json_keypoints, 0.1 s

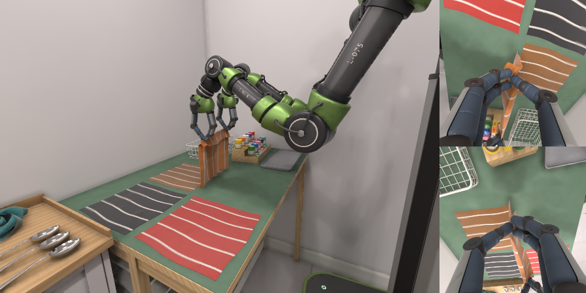R 596 -92 985, 0 0 -100, -99 14 0, 0, tips 0 -7 142, 12 5 144, -12 5 145. L 596 107 982, 0 0 -100, 99 12 0, 0, tips 0 4 145, 12 -9 146, -12 -8 147. Base. Camera 209 728 1127, 45 -86 -25, -89 -45 -4
{"right": {"points": [595.6, -92.3, 1104.5, 606.0, -93.6, 984.6, 586.2, -90.7, 984.5], "thumb": [0.0, -7.3, 142.2], "index": [11.5, 5.0, 144.2], "middle": [-11.5, 5.2, 144.8]}, "left": {"points": [596.3, 106.8, 1102.3, 606.2, 108.0, 982.3, 586.4, 105.7, 982.3], "thumb": [0.0, 4.4, 144.7], "index": [11.5, -9.5, 145.8], "middle": [-11.5, -7.6, 146.5]}, "base": [0.0, 0.0, 0.000]}

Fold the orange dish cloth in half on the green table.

{"right": {"points": [567.4, -92.7, 1078.4, 577.6, -94.1, 958.4, 557.8, -91.2, 958.3], "thumb": [0.0, 1.4, 138.2], "index": [11.5, -0.9, 141.8], "middle": [-11.5, -3.4, 140.8]}, "left": {"points": [567.8, 106.4, 1076.1, 577.7, 107.6, 956.1, 557.8, 105.3, 956.2], "thumb": [0.0, -16.8, 132.0], "index": [11.5, 7.2, 138.4], "middle": [-11.5, 11.3, 137.7]}, "base": [0.0, 0.2, 0.000]}
